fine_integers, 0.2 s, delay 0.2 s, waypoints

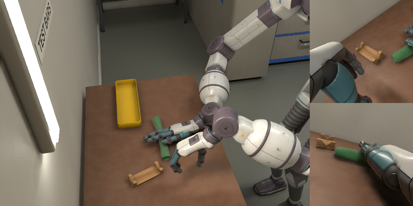R 740 5 773, 50 22 -84, 85 -28 44, 34, tips 72 128 91, 38 177 120, 6 187 128. L 741 202 911, 0 0 -100, -99 16 0, 56, tips 21 -20 154, 30 -96 154, 6 -96 155. Base. Camera 1069 928 1897, -21 -73 -65, -95 31 -4
74048,469,77327,22538,17889,8288,3379,7202,12806,9147,3772,17723,11958,568,18729,12825,74050,20216,91089,-20307,23950,45,5609,2119,-1975,15372,3003,-9617,15450,582,-9630,15464,0,0,0

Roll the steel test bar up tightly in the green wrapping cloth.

74998,160,79327,22882,17986,8291,3234,7204,12800,9155,3764,17709,11974,367,18417,13224,74133,20265,91082,-20311,23960,48,5604,2134,-1944,15373,2999,-9603,15448,587,-9655,15459,3,-21,-1
